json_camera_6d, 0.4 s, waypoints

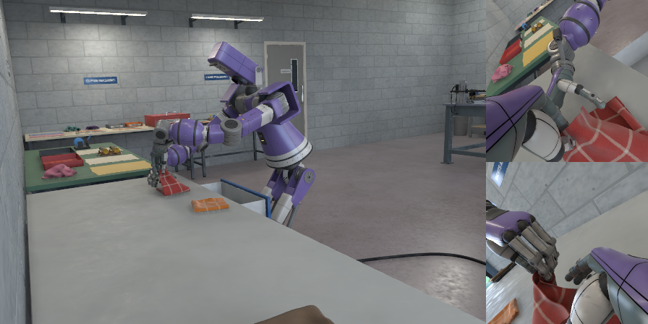R -364 78 1857, 68 40 -61, -71 16 -69, 82, tips 15 -1 124, 21 94 126, 4 98 125, -12 96 122. L -366 45 1804, 6 99 15, 48 10 -87, 0, tips 16 -46 121, 18 -59 126, 4 -53 124, -13 -51 122. Base. Camera 1257, -5 -98 -18
{"right": {"position": [-0.364, 0.078, 1.857], "rotation": [0.179, -0.904, -0.389, -0.709, 0.156, -0.687], "gripper": 0.082, "thumb": [0.015, -0.001, 0.124], "index": [0.021, 0.094, 0.126], "middle": [0.004, 0.098, 0.125], "ring": [-0.012, 0.096, 0.122]}, "left": {"position": [-0.366, 0.045, 1.804], "rotation": [0.875, -0.125, 0.467, 0.480, 0.103, -0.871], "gripper": 0.000, "thumb": [0.016, -0.046, 0.121], "index": [0.018, -0.059, 0.126], "middle": [0.004, -0.053, 0.124], "ring": [-0.013, -0.051, 0.122]}, "base": [0.000, 0.000, 0.000]}

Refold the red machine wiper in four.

{"right": {"position": [-0.362, 0.077, 1.860], "rotation": [0.173, -0.903, -0.393, -0.708, 0.164, -0.687], "gripper": 0.067, "thumb": [0.015, 0.007, 0.124], "index": [0.021, 0.087, 0.125], "middle": [0.004, 0.090, 0.125], "ring": [-0.012, 0.088, 0.122]}, "left": {"position": [-0.366, 0.045, 1.804], "rotation": [0.875, -0.126, 0.467, 0.479, 0.095, -0.873], "gripper": 0.000, "thumb": [0.019, -0.069, 0.108], "index": [0.020, -0.038, 0.116], "middle": [0.004, -0.047, 0.120], "ring": [-0.013, -0.051, 0.122]}, "base": [0.000, 0.000, 0.000]}
